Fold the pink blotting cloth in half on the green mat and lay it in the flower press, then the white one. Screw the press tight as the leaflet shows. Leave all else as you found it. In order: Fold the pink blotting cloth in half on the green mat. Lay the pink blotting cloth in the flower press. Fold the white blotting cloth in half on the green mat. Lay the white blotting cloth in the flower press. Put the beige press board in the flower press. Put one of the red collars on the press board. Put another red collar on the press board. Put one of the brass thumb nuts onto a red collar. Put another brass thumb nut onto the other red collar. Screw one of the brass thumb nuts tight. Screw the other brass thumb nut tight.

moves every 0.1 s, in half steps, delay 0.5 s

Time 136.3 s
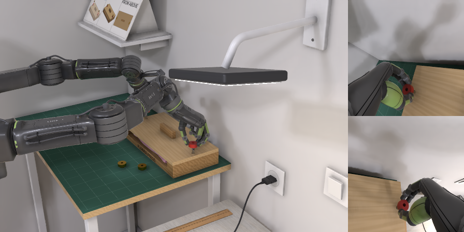C523 R514674598500600500600500503020t515528624i524562625m506565625r490543556l478542551e457623525 L470672669500600500477500403019t515471624i524439625m506435626r490457556l478458551e387629651

hold
R498504499 L497504500
R497514500 L497516500
R497524500 L496524499
R497526500 L496524499
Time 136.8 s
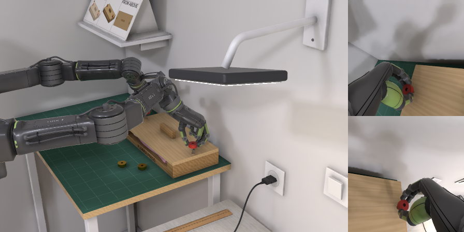C523 R514674598500600500600500503020t515528624i524562625m506565625r490543556l478542551e457623525 L470674669500600500477500403019t515471624i524439625m506435626r490457556l478458551e387630651

R498518499t501509498i498495499m500496499 L497516500t500492498i499502500m499506498
Rt501500500i500500501m500499500 Lt500499500i500501500m500501500
R496500499t500498500i500502500m500502500 L496500499t500502500i500498500m500498500
Rt500496500i501504500m500504500 Lt500504500i500496500m501496500
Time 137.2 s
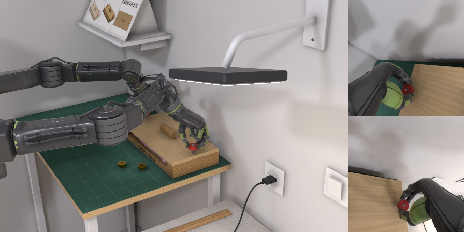C523 R514677598500600500600500503020t515528624i524562625m506565625r490543556l478542551e457624525 L470676669500600500477500403019t515471624i524439625m507435626r490457556l478458551e387630651

Rt500495500i500508499m500507500r500499502l500499501 Lt500506500i500490500m500493500r500501502l500501501
Rr500498504l501497503 Lt500506500m500495499r500503503l501502505
Rt500498500m501503500r500499503l500499503 Lt500502500r500502506l501501504
Ri499501500r500499506l501499505 Lm500500499r500501504l501502504
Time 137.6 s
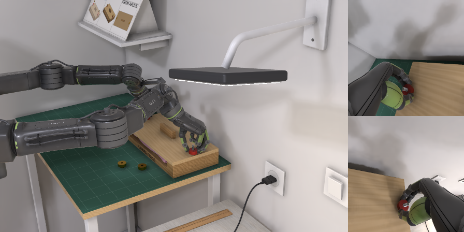C523 R514680598500600500600500503023t515526625i524563626m506565625r490543556l478542551e457626526 L470679669500600500477500403021t515473624i524438626m506434626r490457556l478458551e387633651

Li499500500l501501504
Rr500499505l501499504 Lr500500502l501501504
Rt500501500 Lr500500502l500499503
Lr500500502l500500502
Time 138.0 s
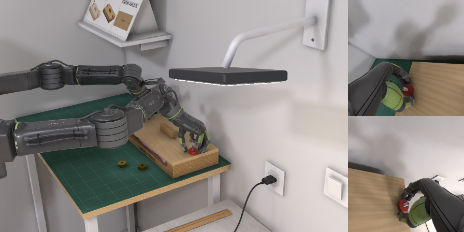C523 R514680598500600500600500503035t515522624i524571625m506572625r490541559l478540554e458626525 L470679669500600500477500403035t515479624i524429626m506428625r490460559l478460554e387633651

Rr500500501l500500501 Lr500500502
L497486500r500500502
L497468500r500500502
R497488500 L488452493500502500500
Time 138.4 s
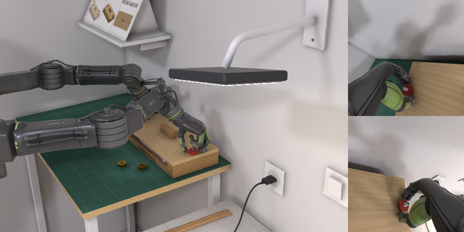C523 R514680598500600500600500503035t515522624i524571625m507572625r490540565l479539558e458626525 L470679669500600500477500403034t515478624i524429626m506428625r490459562l479461558e387633651

R497470500 L473448483500508500500e481474529
R487450500500502500500t500494500i500506500m500506500 L455460473500518500500e462484549
R470436501 L437486463500528500500e445498563
R445446501500506500500 L425508456500534500500
R419472500500510500500m500501500 L418516452500536500500
